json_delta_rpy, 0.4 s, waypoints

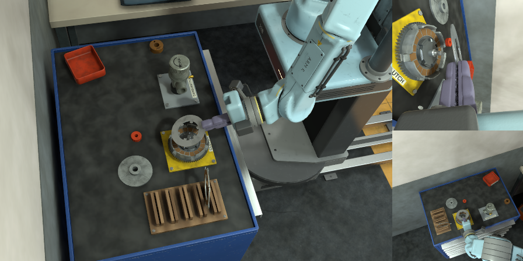R 449 311 99, 94 -4 -33, 33 1 94, 1. Camera 653 800 935, -18 -49 -85, -97 23 7

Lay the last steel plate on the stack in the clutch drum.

{"arm": {"position": {"x": -4.0, "y": -3.1, "z": -20.8}, "rotation": {"roll": 0.7, "pitch": -5.1, "yaw": 2.4}, "grip": 0.00}}
